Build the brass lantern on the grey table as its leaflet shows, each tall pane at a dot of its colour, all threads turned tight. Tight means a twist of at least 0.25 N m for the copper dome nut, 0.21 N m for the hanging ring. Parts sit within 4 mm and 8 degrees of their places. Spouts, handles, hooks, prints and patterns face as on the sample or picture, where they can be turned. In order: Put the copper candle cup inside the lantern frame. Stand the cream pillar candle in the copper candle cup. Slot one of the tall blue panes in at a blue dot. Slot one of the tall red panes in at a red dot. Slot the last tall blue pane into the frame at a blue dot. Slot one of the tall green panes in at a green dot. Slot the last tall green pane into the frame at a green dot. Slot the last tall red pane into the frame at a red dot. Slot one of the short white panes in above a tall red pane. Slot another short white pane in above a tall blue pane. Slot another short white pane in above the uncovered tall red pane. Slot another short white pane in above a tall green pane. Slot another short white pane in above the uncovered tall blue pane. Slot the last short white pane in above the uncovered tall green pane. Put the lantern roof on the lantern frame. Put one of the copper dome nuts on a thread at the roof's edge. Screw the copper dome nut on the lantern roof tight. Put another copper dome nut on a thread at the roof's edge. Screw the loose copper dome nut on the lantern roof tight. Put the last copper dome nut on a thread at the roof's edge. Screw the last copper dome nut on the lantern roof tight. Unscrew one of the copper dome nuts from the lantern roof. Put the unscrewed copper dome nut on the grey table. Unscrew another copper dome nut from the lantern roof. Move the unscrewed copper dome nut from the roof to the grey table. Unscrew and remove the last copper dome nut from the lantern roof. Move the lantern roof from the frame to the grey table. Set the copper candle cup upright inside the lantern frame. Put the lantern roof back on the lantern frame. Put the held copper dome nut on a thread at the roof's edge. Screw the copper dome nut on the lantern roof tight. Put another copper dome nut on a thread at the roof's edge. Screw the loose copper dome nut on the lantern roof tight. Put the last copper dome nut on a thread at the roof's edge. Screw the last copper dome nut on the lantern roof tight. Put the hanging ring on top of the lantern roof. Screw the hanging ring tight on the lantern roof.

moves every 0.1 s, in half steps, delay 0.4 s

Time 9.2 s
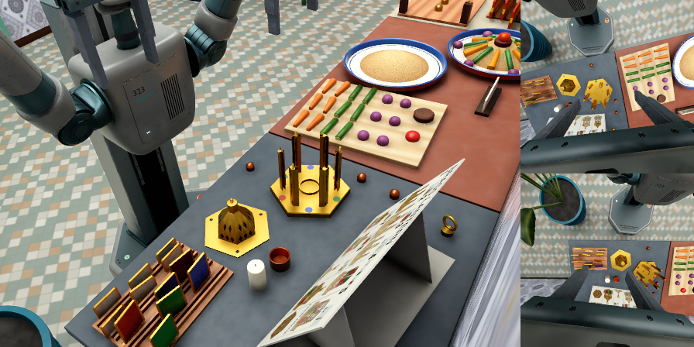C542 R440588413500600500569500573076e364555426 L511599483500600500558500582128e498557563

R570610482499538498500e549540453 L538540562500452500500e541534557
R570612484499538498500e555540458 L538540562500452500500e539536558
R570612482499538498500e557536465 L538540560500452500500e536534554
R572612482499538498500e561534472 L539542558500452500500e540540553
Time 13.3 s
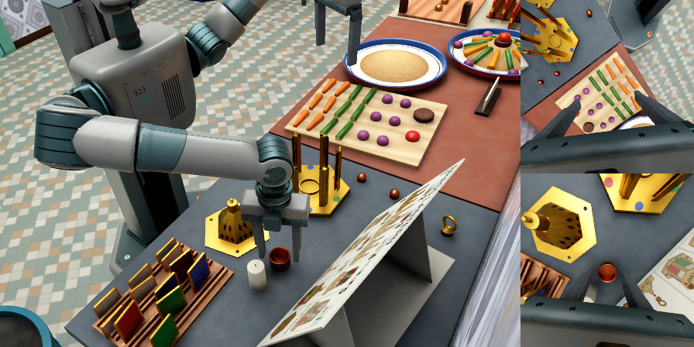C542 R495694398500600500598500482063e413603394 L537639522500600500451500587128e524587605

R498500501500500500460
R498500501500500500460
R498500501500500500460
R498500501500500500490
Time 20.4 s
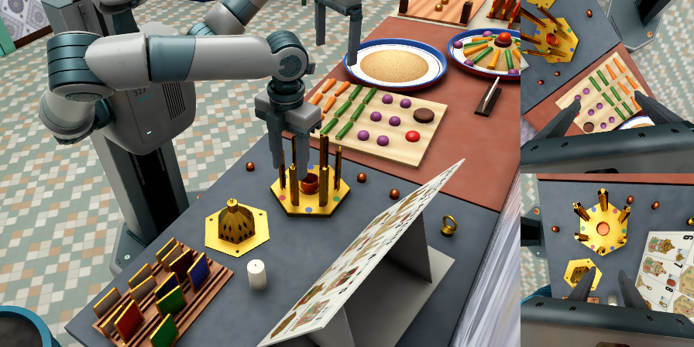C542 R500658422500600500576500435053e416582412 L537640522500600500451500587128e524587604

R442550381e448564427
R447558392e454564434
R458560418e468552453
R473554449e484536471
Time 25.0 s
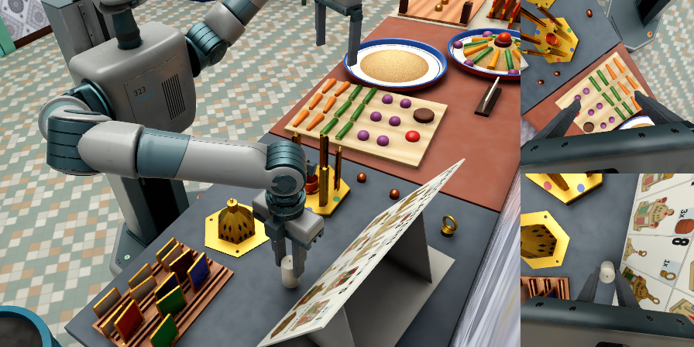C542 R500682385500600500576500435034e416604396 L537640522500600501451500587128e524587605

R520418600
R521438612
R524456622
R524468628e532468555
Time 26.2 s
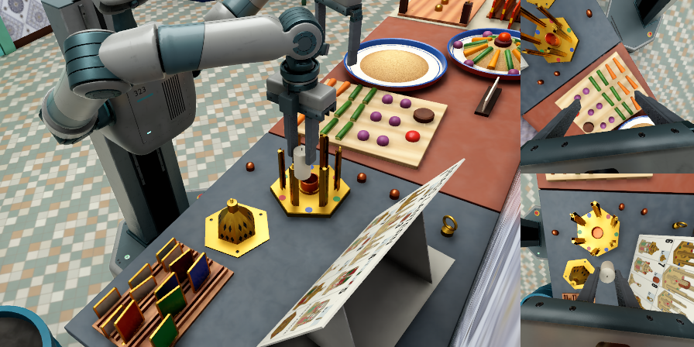C542 R511646432500600500576500435034e426581423 L537639522500600500451500587128e524587604

R503514532
R499508513
hold
hold
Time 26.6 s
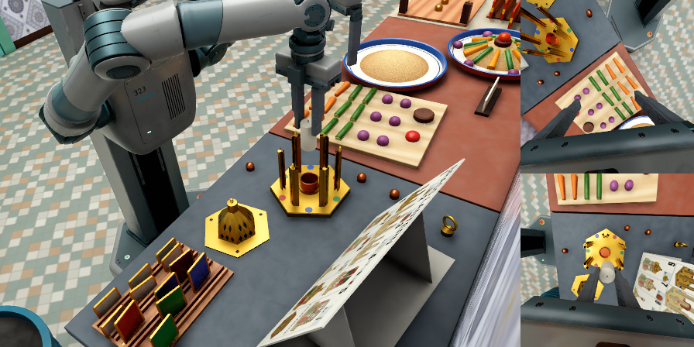C542 R514645449500600499576500435034e431579430 L537639522500600500451500587128e524587604

hold
R498514501
R496536499
R496570499
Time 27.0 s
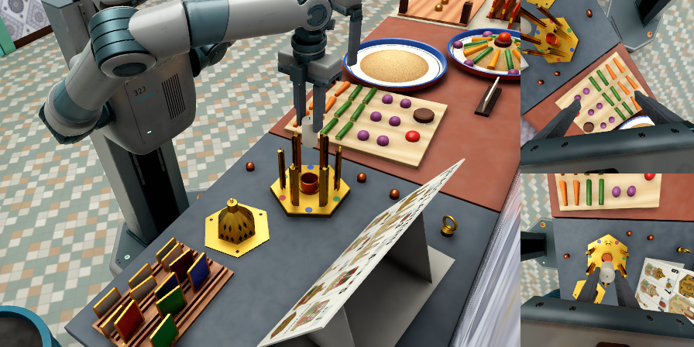C542 R515647453500600500576500435034e432579432 L537640522500600501451500587128e524587604

R496596499
R496608499e517536479
R496604499
R498584499
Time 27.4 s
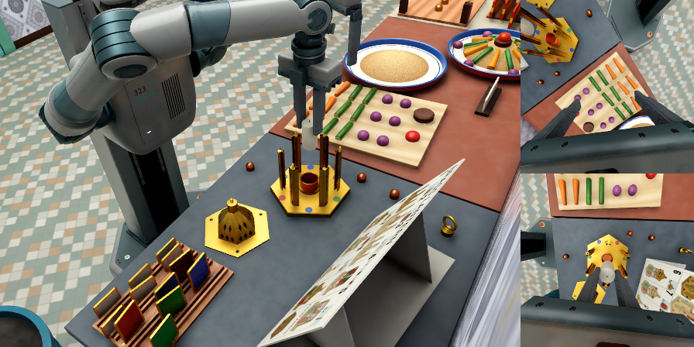C542 R515650454500600500576500435034e433580431 L537639522500600500451500587128e524587604

R498564501
R498554501
R496552501
R496546501
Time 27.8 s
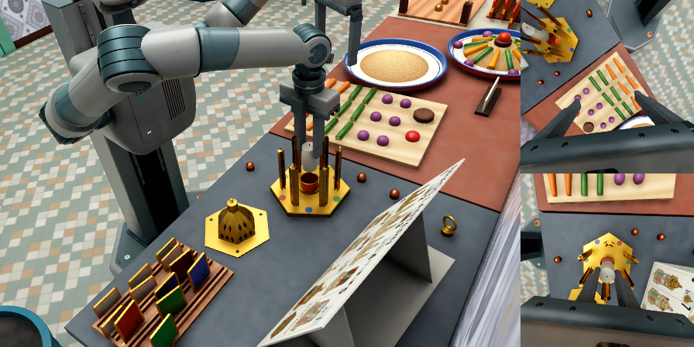C542 R515668453500600500576500435034e434585427 L537640522500600500451500587128e524587604

R496536501
R498520499
hold
hold
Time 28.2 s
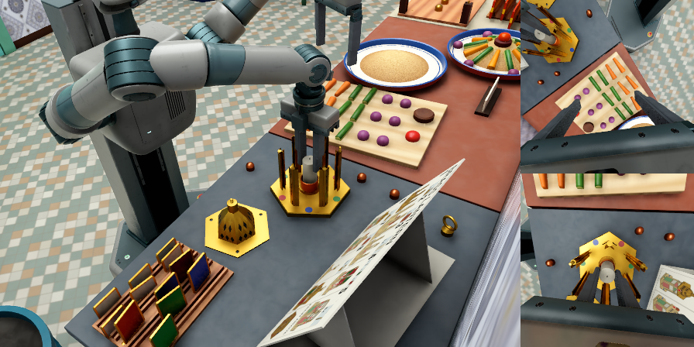C542 R515679454500600500576500435034e437590425 L537639522500600500451500587128e524587604

hold
hold
R498500501500500500516
hold
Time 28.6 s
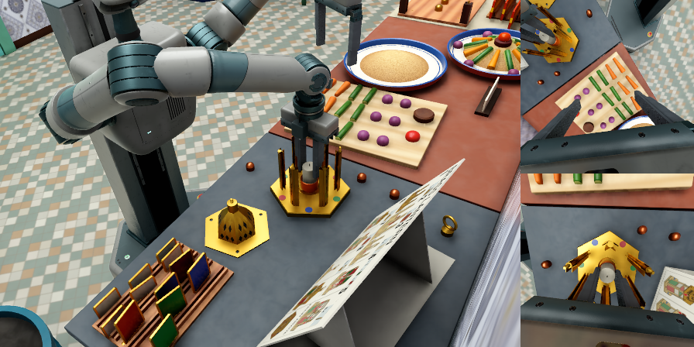C542 R515682453500600500576500435034e438591425 L537639522500600500451500587128e524587604

hold
hold
R496494499
R496476499
R498454499e493482510
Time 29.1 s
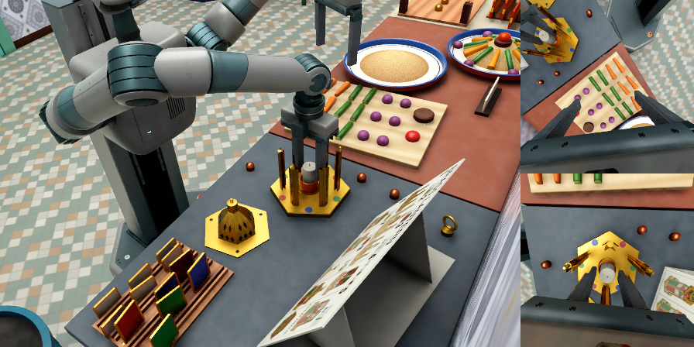C542 R515682453500600500576500435050e438591425 L537640522500600500451500587128e524587604

R498418501
R498388499
R493366498
R487360489500500500464
R469376469500498500500e459458501
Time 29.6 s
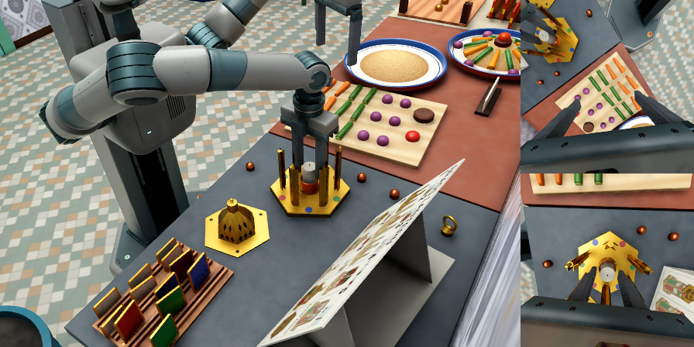C542 R515679453500600500576500435050e437590425 L537640522500600500451500587128e524587604

R447398444500496500500e442460479
R424440422500492500500e424472451
R409476405500492500500
R403510399500492500500
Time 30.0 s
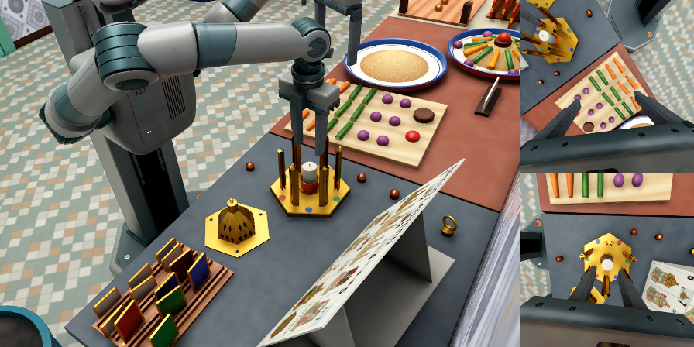C542 R515660453500600500576500435050e433583428 L537639522500600500451500587128e524587604

R403526399500492500500
R403534399500492500500e411516419
R403536400501492502500e410520426
R403536399499492502500e410524430
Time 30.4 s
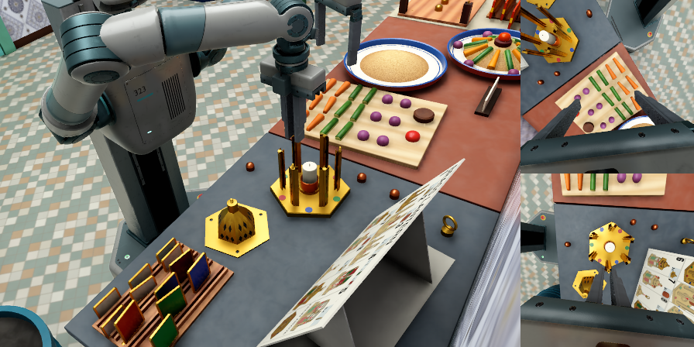C542 R505647442501600500578499437014e421577421 L537640522500600500451500587128e524587604

R403538399499492502500e408530432
R403538399498492501500e407534435
R403538399500492500500e406538439
R403538400500492500500e405542444
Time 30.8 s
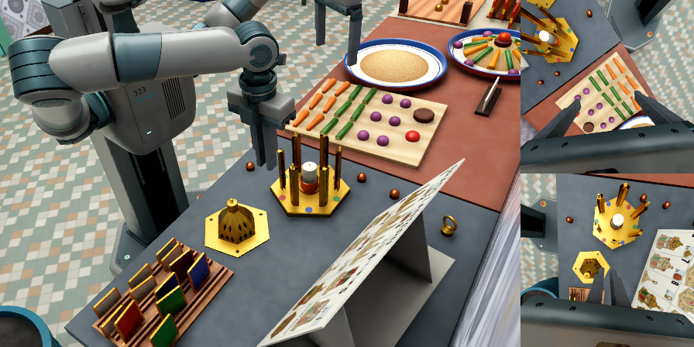C542 R489652425501600500581499441014e405579407 L537639522500600500451500587128e524587605

R405538400500492500500e407546449
R408546403500492500500e412548454
R415552412501492502500
R433556434
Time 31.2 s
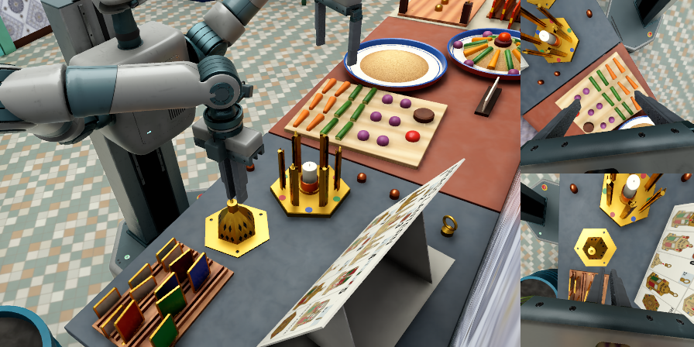C542 R473659408501600500583499445014e389584396 L537639522500600500451500587128e524587605

R457550458
R478534481
R492516494498500501500
hold
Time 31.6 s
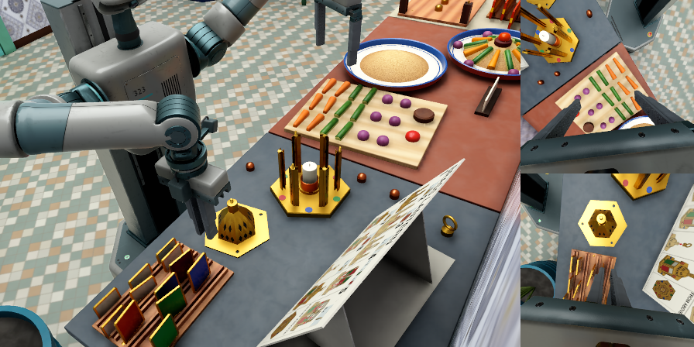C542 R458666392501600500586499449014e373592388 L537639522500600500451500587128e524587605

R498498501
R498498501
hold
R498504501
